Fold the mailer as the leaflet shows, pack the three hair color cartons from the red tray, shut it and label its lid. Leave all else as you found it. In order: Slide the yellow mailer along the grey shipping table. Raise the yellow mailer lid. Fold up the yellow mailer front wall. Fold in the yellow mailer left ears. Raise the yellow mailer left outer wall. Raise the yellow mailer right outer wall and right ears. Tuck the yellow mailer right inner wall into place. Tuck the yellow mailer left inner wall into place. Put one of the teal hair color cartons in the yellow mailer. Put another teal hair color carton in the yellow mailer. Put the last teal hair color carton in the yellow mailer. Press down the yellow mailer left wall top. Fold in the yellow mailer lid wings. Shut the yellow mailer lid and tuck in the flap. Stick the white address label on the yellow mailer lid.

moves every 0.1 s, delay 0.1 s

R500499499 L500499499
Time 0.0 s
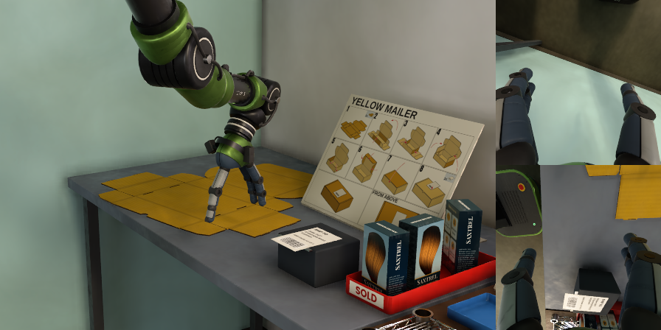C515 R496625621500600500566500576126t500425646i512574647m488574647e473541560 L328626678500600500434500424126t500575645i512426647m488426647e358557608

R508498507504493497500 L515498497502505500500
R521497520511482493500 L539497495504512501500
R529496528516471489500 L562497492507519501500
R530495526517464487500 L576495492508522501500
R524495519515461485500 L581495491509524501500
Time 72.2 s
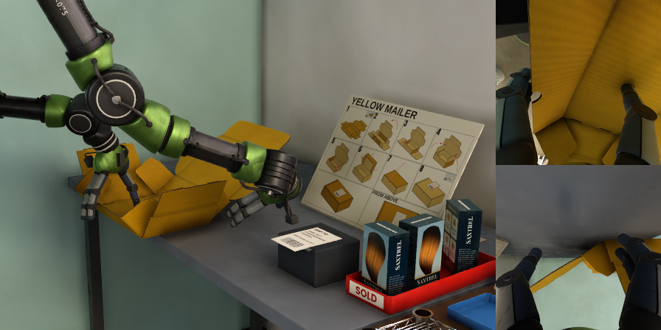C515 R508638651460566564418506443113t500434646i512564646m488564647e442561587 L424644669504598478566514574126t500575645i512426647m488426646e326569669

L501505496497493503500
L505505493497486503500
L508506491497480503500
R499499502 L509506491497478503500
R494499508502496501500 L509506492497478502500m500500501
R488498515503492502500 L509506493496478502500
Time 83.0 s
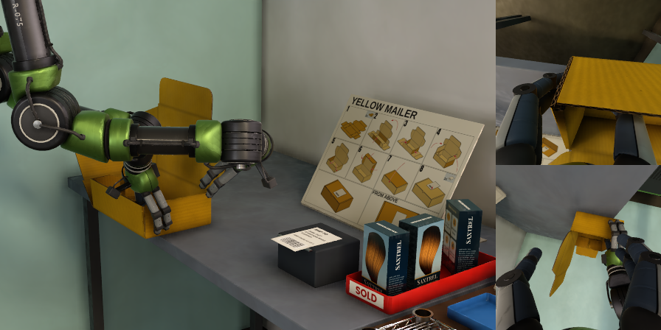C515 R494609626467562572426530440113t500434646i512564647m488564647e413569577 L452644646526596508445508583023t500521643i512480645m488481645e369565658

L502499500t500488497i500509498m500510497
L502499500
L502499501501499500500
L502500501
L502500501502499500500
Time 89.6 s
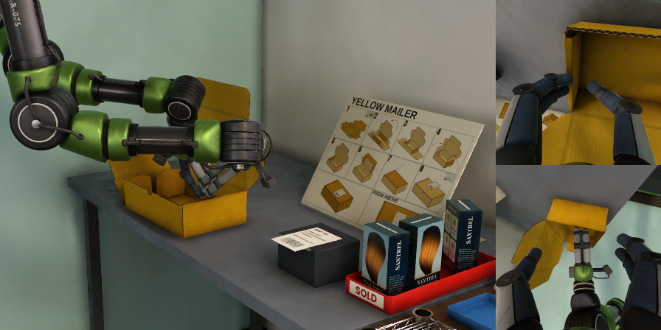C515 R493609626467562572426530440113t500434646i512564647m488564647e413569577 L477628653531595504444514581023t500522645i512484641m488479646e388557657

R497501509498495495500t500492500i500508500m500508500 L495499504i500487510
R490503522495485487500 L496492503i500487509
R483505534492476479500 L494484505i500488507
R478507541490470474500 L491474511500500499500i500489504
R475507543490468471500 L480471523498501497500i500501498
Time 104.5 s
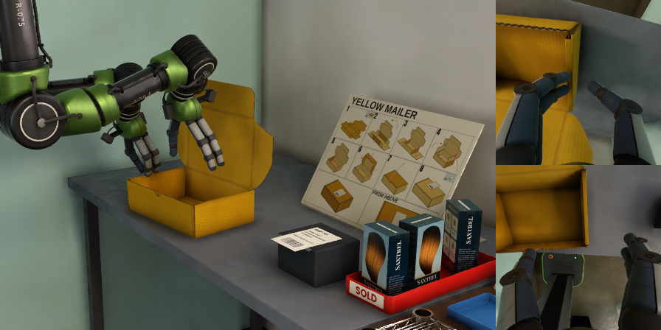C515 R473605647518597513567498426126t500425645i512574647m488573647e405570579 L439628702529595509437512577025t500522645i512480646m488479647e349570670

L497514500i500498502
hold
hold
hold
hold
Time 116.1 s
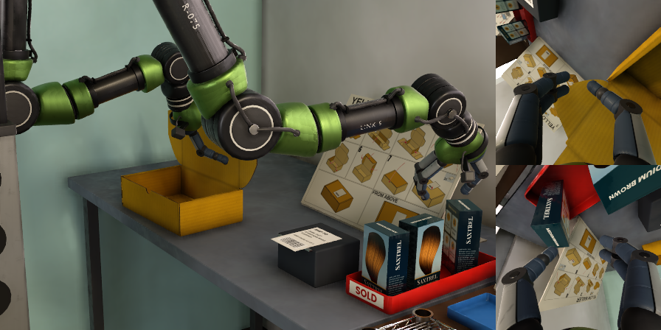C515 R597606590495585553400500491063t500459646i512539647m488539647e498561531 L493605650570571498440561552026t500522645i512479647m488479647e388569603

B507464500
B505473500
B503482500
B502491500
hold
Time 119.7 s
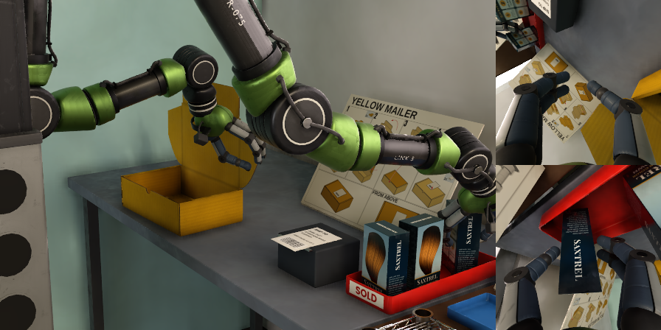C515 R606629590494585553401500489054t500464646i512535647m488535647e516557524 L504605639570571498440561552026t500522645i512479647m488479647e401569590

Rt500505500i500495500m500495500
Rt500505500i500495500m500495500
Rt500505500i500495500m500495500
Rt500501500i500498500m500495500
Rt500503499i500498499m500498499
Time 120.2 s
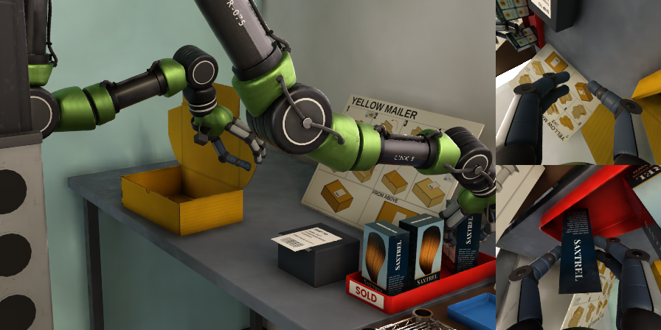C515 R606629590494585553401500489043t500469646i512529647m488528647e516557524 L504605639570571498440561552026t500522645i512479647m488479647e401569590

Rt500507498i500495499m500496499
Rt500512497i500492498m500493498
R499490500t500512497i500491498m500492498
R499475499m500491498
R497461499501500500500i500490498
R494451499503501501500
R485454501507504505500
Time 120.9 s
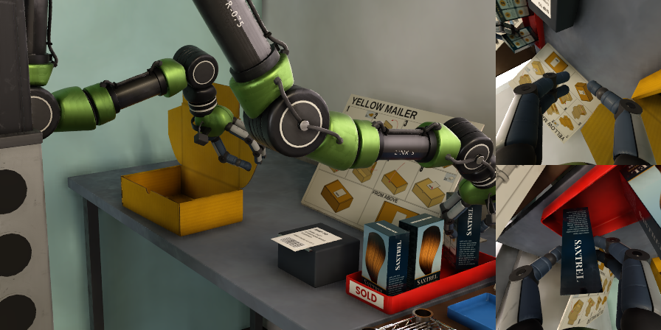C515 R606623590494585553401500489040t500472645i512529647m488528646e515558523 L504605639570571498440561552026t500522645i512479647m488479647e401569590

R475463504513508509500
R465475506518511513500
R460482507521512516500
R459485507522513517500
R459487507521513518500
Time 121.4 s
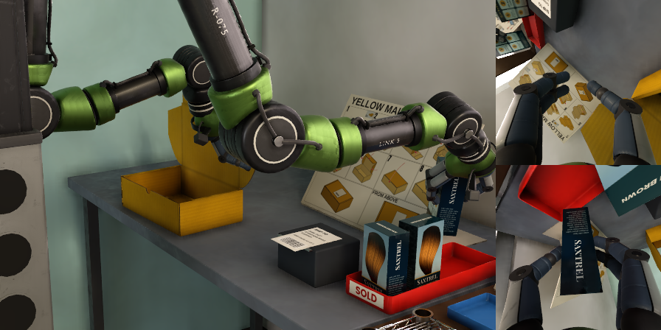C515 R596609592491573568401489499040t500472645i512528647m488528646e505564518 L504605639570571498440561552026t500522645i512479647m488479647e401569590

R460489507521512519500
R460490507520512520500
R461491507520512520500
R462491507520512520500
R463491507519511521500
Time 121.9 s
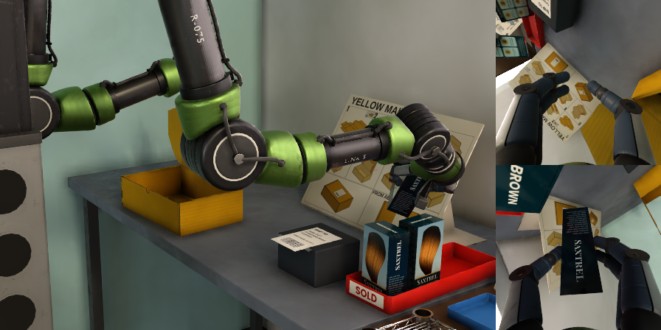C515 R580604596489547587408461509040t500472645i512528647m488528646e491568512 L504605639570571498440561552026t500522645i512479647m488479647e401569590

R463492507519511522500
R464493506518511522500
R465494506518511523500
R465494506517511523500
R466494506516510523500
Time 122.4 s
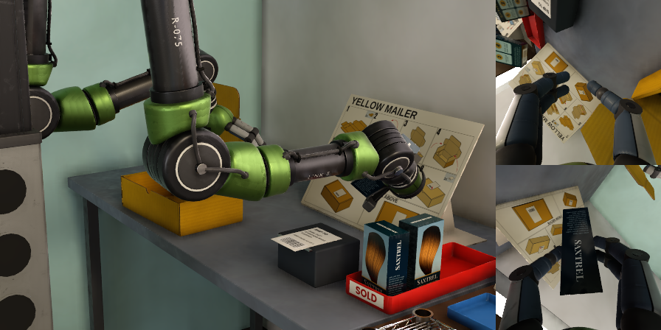C515 R566600599494520598426433509040t500472645i512528647m488528646e479570507 L504605639570571498440561552026t500522645i512479647m488479647e401569590

R467495506515510524500
R467496506515510524500
R468496505515510525500
R469496505514509525500
R469496505513509526500
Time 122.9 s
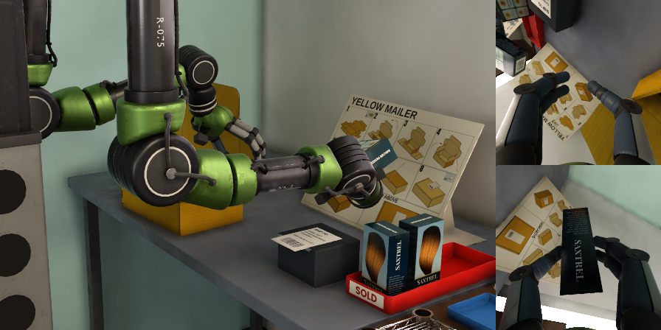C515 R552598602507498600454411501040t500472645i512528647m488528646e468570501 L504605639570571498440561552026t500522645i512479647m488479647e401569590

R470497505512509526500
R471498505512509527500
R472498505511509527500
R473498504511508527500
R473498504510508527500
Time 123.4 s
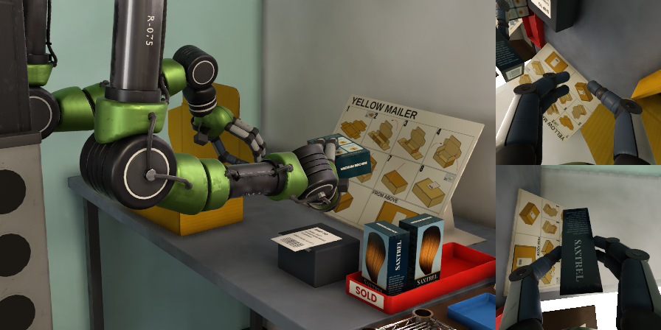C515 R541596604524486596490401488040t500472645i512528647m488528646e461569494 L504605639570571498440561552026t500522645i512479647m488479647e401569590

R473499504509508528500
R474499504508508528500
R475500504507507528500
R476500503507507528500
R477500503506507529500
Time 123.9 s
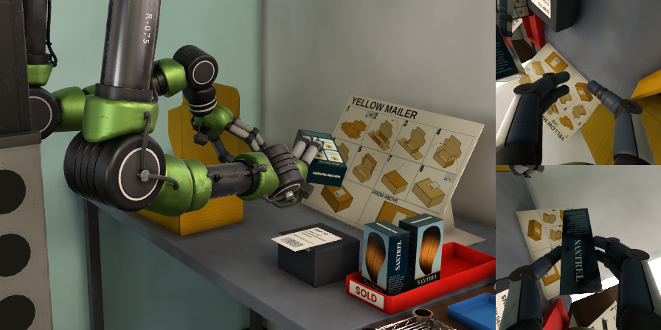C515 R532596606539486591523406476040t500472645i512528647m488528646e459567487 L504605639570571498440561552026t500522645i512479647m488479647e401569590

R478501503506508529500
R479501503505509528500
R479501503505510528500
R480501503504512527500
R481501503504513527500
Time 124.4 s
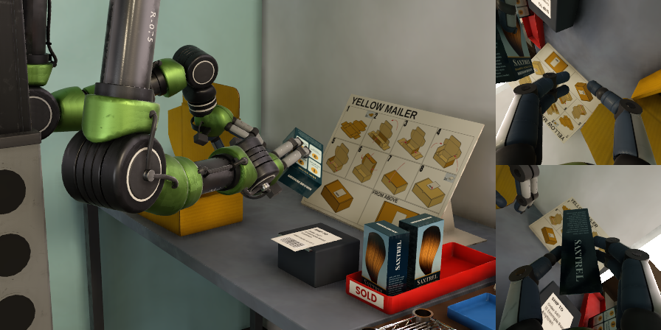C515 R522597607554499584557427463040t500472645i512528647m488528646e460566481 L504605639570571498440561552026t500522645i512479647m488479647e401569590

R482502503504513527500
R483503502504513527500
R484503502504514527500
R485504502503514527500
R485503502504514527500
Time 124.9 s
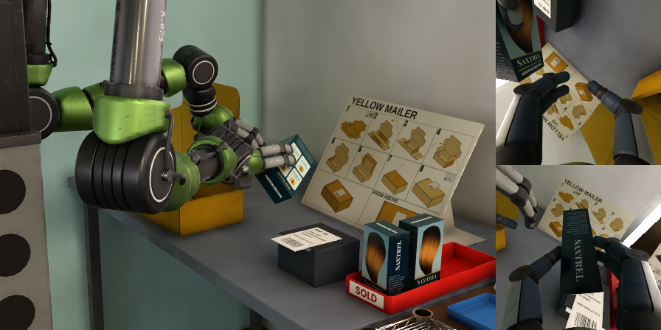C515 R516598608565516574571451449040t500472645i512528647m488528646e465566478 L504605639570571498440561552026t500522645i512479647m488479647e401569590

R486504502504513527500
R486504501504513528500
R487505501504513528500
R488505501504513528500
R489506501504513528500
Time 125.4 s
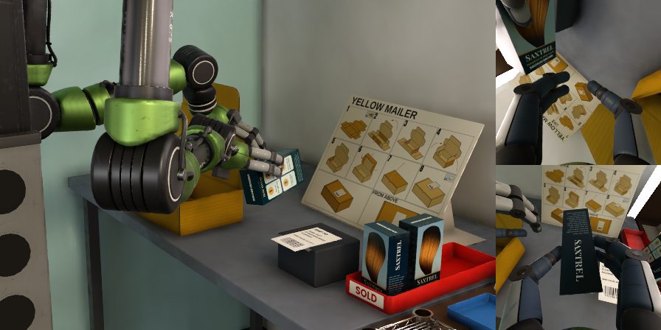C515 R510601609567541561571486431040t500472645i512528647m488528646e468566479 L504605639570571498440561552026t500522645i512479647m488479647e401569590

R489506500504513528500
R490507500504513528500
R492506500503510523500
hold
R497501499501503506500
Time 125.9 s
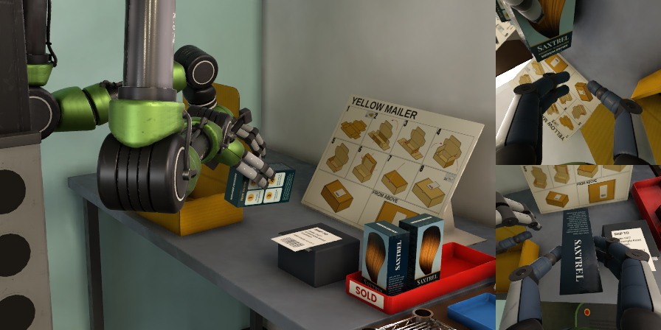C515 R506605609557563553558515420040t500472645i512528647m488528646e469567481 L504605639570571498440561552026t500522645i512479647m488479647e401569590

hold
hold
R499499499500500500500
hold
B499505500
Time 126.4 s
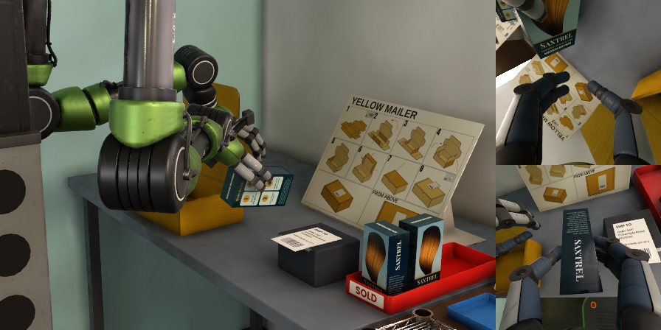C515 R506605609555566552554519418040t500472645i512528647m488528646e469567481 L504605639570571498440561552026t500522645i512479647m488479647e401569590

B499514501
B498524503
B496533504
B495542505
B495550505
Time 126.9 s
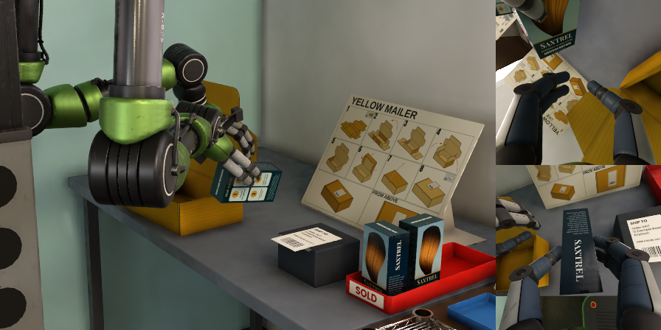C515 R498605618554566553555519419040t500472645i512528647m488528646e464567488 L496605648570571499439561551026t500522645i512479647m488479647e395569597

B494556506
B493561506
B493564507
B493566507
B493567508
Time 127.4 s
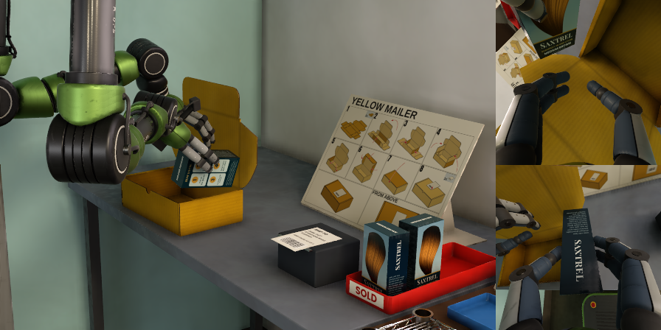C515 R476605644553566554557519420040t500472645i512528647m488528646e445567512 L473605674570571500438561550026t500522645i512479647m488479647e374569619

B493566507
B493564507
B493559506
B494554506
B495547505
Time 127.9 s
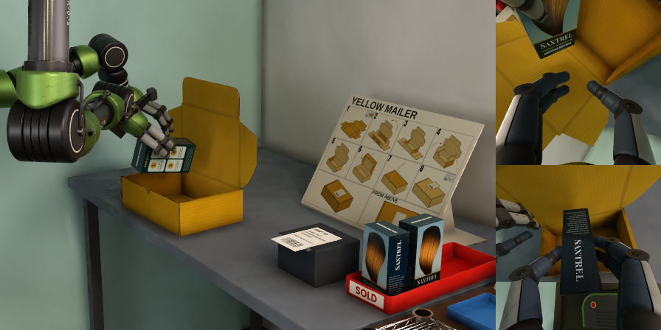C515 R451605672552566555559519422040t500472645i512528647m488528646e424567539 L447605702571571502437561548026t500522645i512479647m488479647e350569644

B495540504
B496531503
B498521503
B499511502
hold
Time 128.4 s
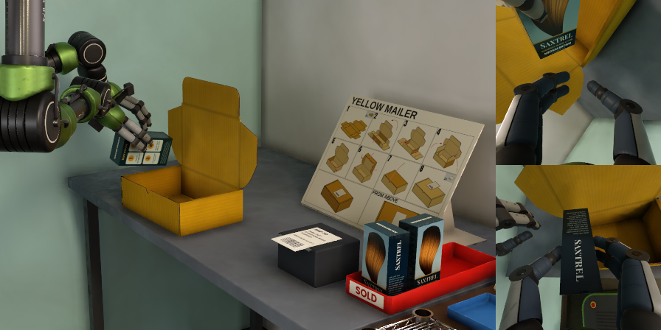C515 R437605686551566555560519422040t500472645i512528647m488528646e411567554 L434605715571571503437561547026t500522645i512479647m488479647e335569658

hold
hold
hold
hold
R508508508
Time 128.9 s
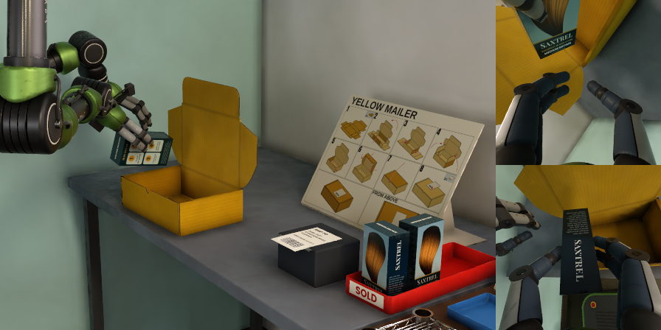C515 R438605685551566556560519422040t500472645i512528647m488528646e411567555 L434605715570571503436561547026t500522645i512479647m488479647e335569658

R519516514
R527524519
R527528520
R520534517
R512539512
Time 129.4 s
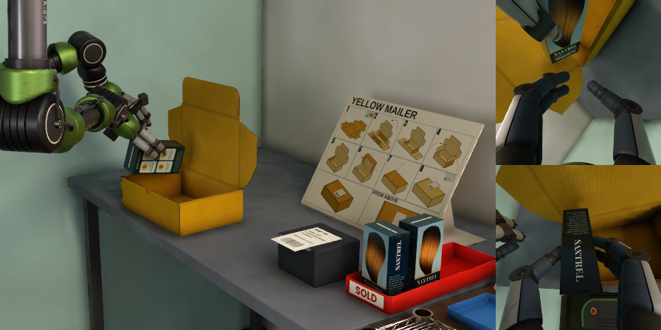C515 R446613691551566556560519422040t500472645i512528647m488528646e410569562 L434605715570571503436561547026t500522645i512479647m488479647e335569659

R506542509
R502541506
R501536505
R500529503
R500519502
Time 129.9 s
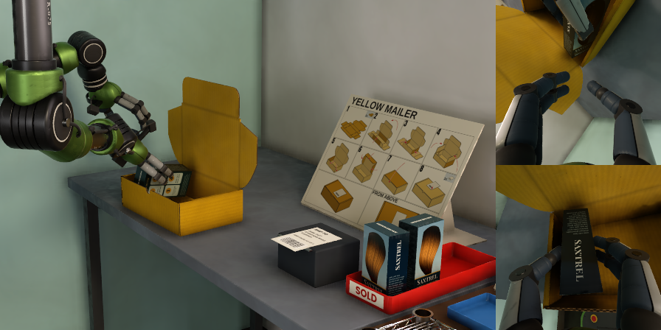C515 R448629695551565556560519422040t500472645i512528647m488528646e411570570 L434605715570571503436561547026t500522645i512479647m488479647e335569658

R499509500
hold
hold
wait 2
Rt500505499i500495499m500495499
R500499500t500500501i500499500m500499500
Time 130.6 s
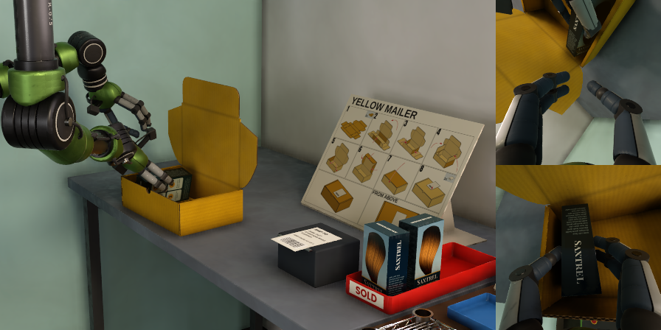C515 R448633696551565556560519422040t500472645i512528646m488528647e412570572 L434605715570571503436561547026t500522645i512479647m488479647e335569658

R500498500t500499500i500502500m500502500
R499495499t500498500i500503500m500503500
R498485497t500497499i500504500m500504500
R497474494500500498500t500492500i500508500m500508500
R500463491499500489500t500484500i500515500m500515500
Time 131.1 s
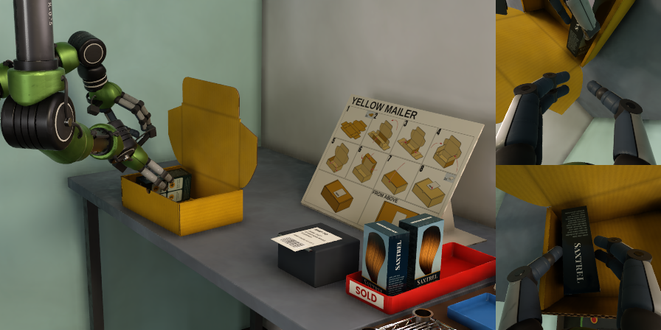C515 R448631695551566556560519422047t500468645i512532647m488532647e412570572 L434605715570571503436561547026t500522645i512479647m488479647e335569659

R504458488497501479500t500480500i500520500m500520500
R509459486496501470500
R513463486494501465500
R516466486492500462500
R519466485490500459500
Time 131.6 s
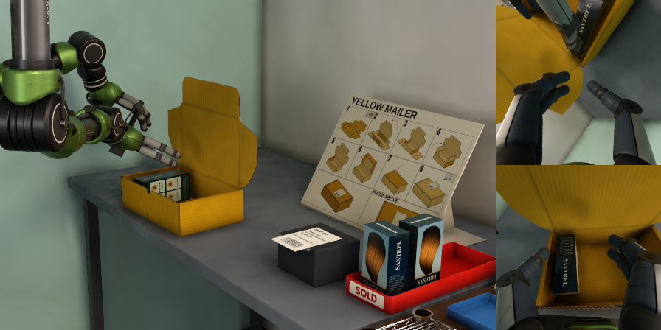C515 R451615691570548552562494422088t500447645i512552647m488552647e411569565 L434605715570571503436561547026t500522645i512479647m488479647e335569659

R520466484487500458500
R521467483484500457500
R521468482481500457500
R521469481478500458500
R521471480476500460500
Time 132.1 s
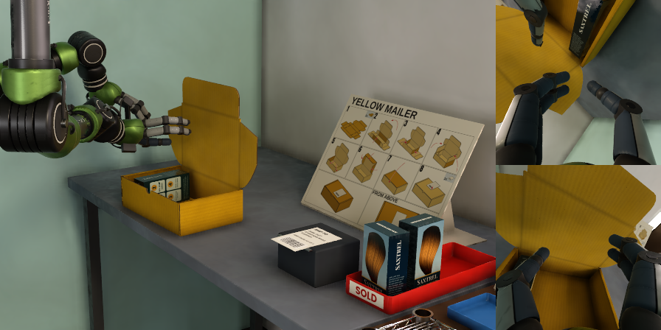C515 R460601684588511547544445430089t500447645i512552647m488553647e412569561 L434605715570571503436561547026t500522645i512479647m488479647e335569659

R522472479473499462500
R522474479471499464500
R522474478469499466500
R522476477467499468500
R522476477465499471500
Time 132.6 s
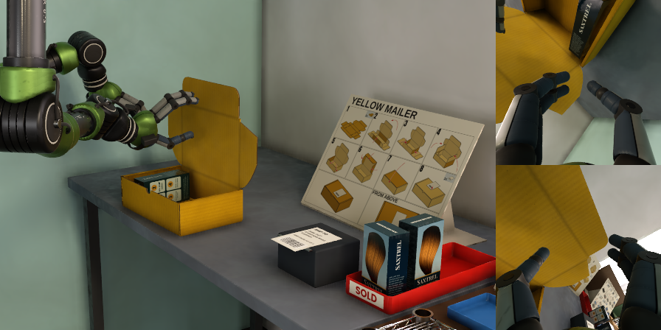C515 R469589676585484550505408461089t500447645i512552647m488553647e410568557 L434605715570571503436561547026t500522645i512479647m488479647e335569659

R522478477463499473500
R522479476461499475500
R522480476460498478500
R522481475458498481500
R521482475457498484500
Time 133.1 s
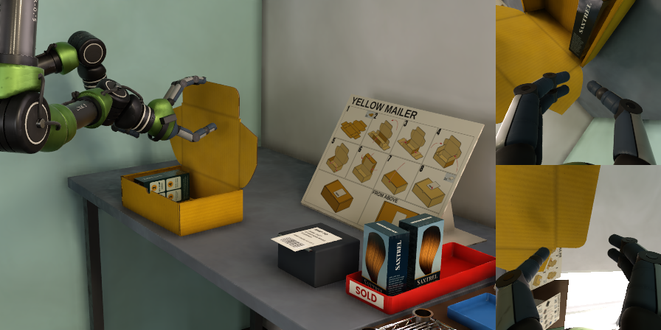C515 R479580666577484562470405513089t500447645i512552647m488553647e406566552 L434605715570571503436561547026t500522645i512479647m488479647e335569658

R521483474456498486500
R521485474455498489500
R522486474454498492500
R522487474454498495500
R522488474454498499500
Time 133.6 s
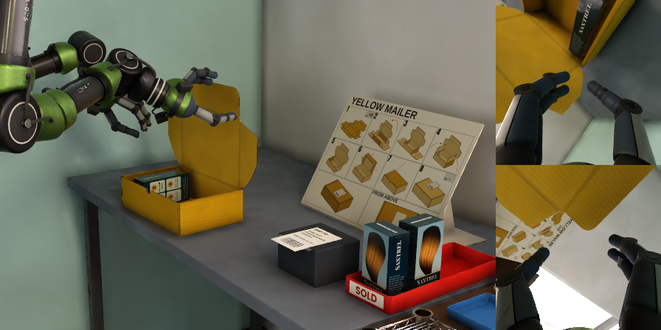C515 R488574656574513566455437563089t500447645i512552647m488553647e401566553 L434605715570571503436561547026t500522645i512479647m488479647e335569659

R522489474454498502500
R522491474454497505500
R524493470457497507500
R530495462462498508500
R536499452471499507500
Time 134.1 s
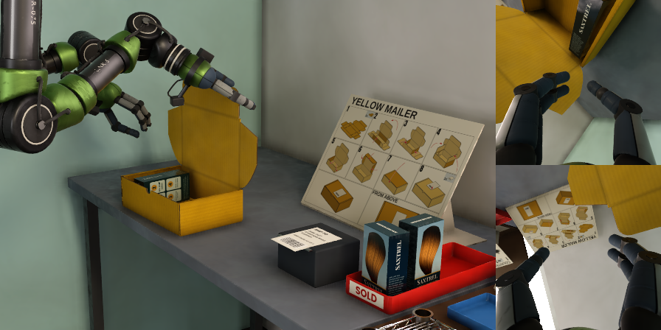C515 R497572645569554547453485587089t500447645i512552647m488553647e405569565 L434605715570571503436561547026t500522645i512479647m488479647e335569659

R542504442482500505500
R544511436
R544516433
R543522433
R542527433
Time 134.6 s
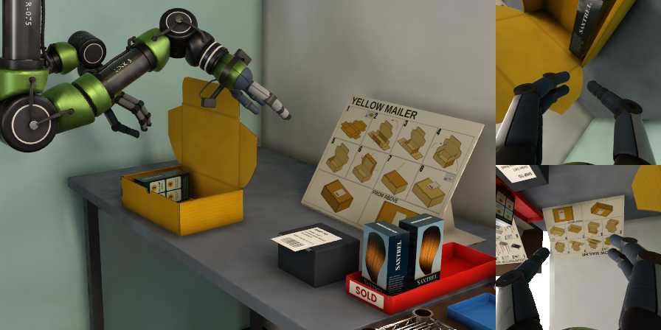C515 R515575620565567535452500588089t500447645i512552647m488553647e404569571 L434605715570571503436561547026t500522645i512479647m488479647e335569658

R540532434
R539535435
R537538436
R536541437
R534544438
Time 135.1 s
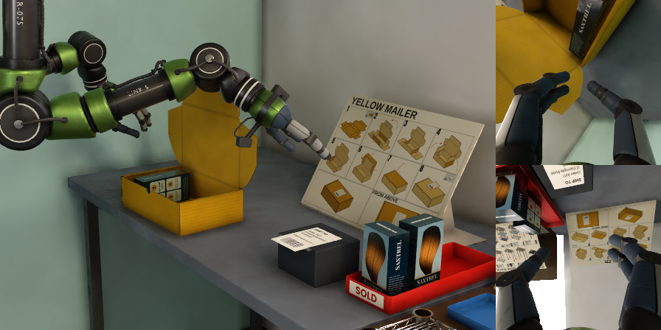C515 R532589594565567535452500588089t500447645i512552647m488553647e403570576 L434605715570571503436561547026t500522645i512479647m488479647e335569658

R533546439
R532548440
R531550441
R529549444
R526546449
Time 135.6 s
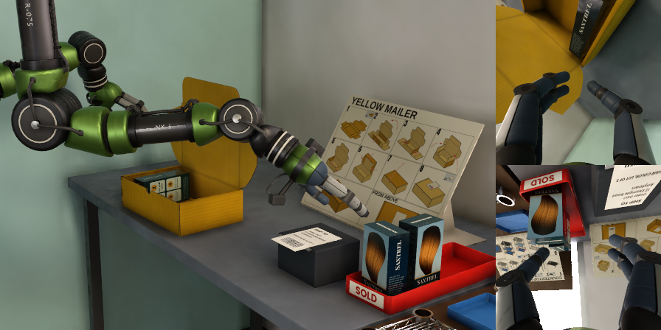C515 R546608569565567535452500588089t500447645i512552647m488553647e414570578 L434605715570571503436561547026t500522645i512479647m488479647e335569659

R520536460
R511522476
hold
R500502497
hold
